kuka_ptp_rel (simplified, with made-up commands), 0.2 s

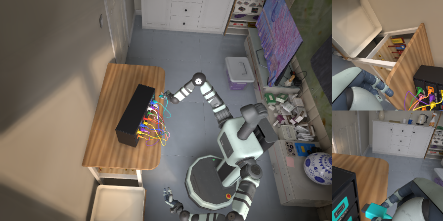R joints 150 40 -10 112 60 16 96, 397 -584 204, 55 -33 -76, -60 -79 -9, 8, tips 13 24 104, 13 52 106, 6 38 54, -9 36 48. L joints 100 49 40 87 -22 -34 54, 556 135 187, -1 -98 18, -50 16 85, 15, tips 12 -20 105, 13 -59 106, 6 -37 62, -8 -34 55. Torso joints 713. Base. Camera 734 459 1658, -19 -52 -83, -96 26 5

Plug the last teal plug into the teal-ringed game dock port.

R: PTP_REL {A1 -6.48, A2 -0.83, A3 2.11, A4 -2.57, A5 0.09, A6 3.78, A7 3.82}
R: GRIP(0.0)
L: PTP_REL {A1 0.19, A2 0.10, A3 -0.10, A4 0.31, A5 0.07, A6 0.16, A7 -0.11}
L: GRIP(15.5)
